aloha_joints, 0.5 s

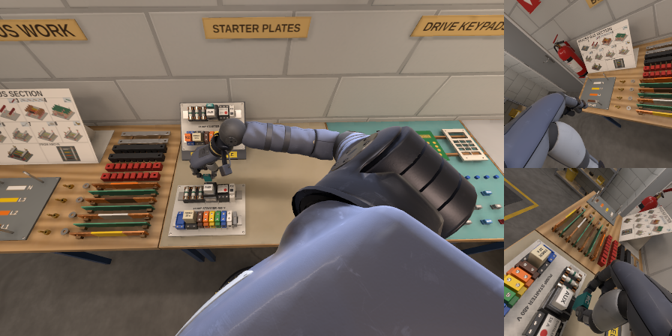R joints 17 47 -36 113 52 -60 -8, 456 -179 134, 0 -1 -100, 67 74 -1, 9, tips 16 30 124, 16 64 125, 6 45 63, -10 43 56, -22 42 51. L joints 43 60 -10 118 62 -101 29, 495 359 431, 0 0 -100, -100 0 0, 96, tips 15 12 123, 21 -106 124, 4 -106 125, -13 -107 122, -28 -104 102. Torso joints 909. Base. Head -44 57. Camera 100 -48 727, 39 -37 -84, -69 -72 0
[0.756, 1.043, -0.179, 2.054, 1.078, -1.766, 0.514, 1.00, 0.015, 0.012, 0.123, 0.021, -0.106, 0.124, 0.004, -0.106, 0.125, -0.013, -0.107, 0.122, -0.028, -0.104, 0.102, 0.297, 0.820, -0.622, 1.980, 0.913, -1.039, -0.132, 0.10, 0.016, 0.030, 0.124, 0.016, 0.064, 0.125, 0.006, 0.045, 0.063, -0.010, 0.043, 0.056, -0.022, 0.042, 0.051, 0.909, 0.000, 0.000, 0.000, -0.768, 1.003]

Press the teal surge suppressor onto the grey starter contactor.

[0.756, 1.043, -0.179, 2.054, 1.079, -1.766, 0.514, 1.00, 0.015, 0.012, 0.123, 0.021, -0.106, 0.124, 0.004, -0.106, 0.125, -0.013, -0.107, 0.122, -0.028, -0.104, 0.102, 0.268, 0.805, -0.638, 1.933, 0.901, -0.978, -0.174, 0.00, 0.018, 0.046, 0.119, 0.018, 0.047, 0.120, 0.006, 0.045, 0.063, -0.010, 0.043, 0.055, -0.021, 0.041, 0.052, 0.909, 0.000, 0.000, 0.000, -0.768, 1.003]
